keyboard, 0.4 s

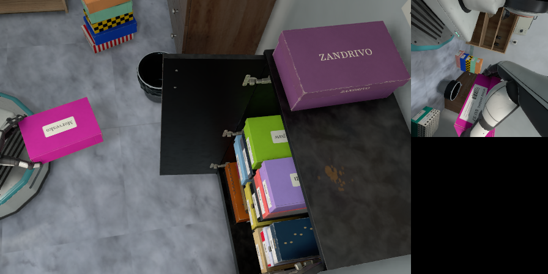R -511 1440 575, 81 43 39, -44 1 90, 136, tips 22 -25 168, 30 159 170, 6 158 172, -18 165 162, -40 152 142. Base. Camera 1983, 11 91 40, 99 -12 0

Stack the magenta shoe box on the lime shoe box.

B -16 -17 0.1
